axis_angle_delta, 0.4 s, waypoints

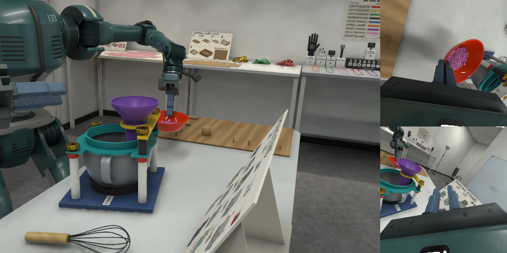R 568 -218 308, 24 97 -1, 69 -16 71, 20. L 336 340 128, 23 -35 -91, 53 -74 42, 3. Base. Camera 1096 -540 439, -58 76 -29, 79 62 4

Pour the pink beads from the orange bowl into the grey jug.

right position: 0.0 0.0 -0.1; rotation: -0.40 0.74 -0.53 0.1
left position: 0.7 -5.8 7.5; rotation: -0.53 0.85 0.01 2.8; gripper: 0.0
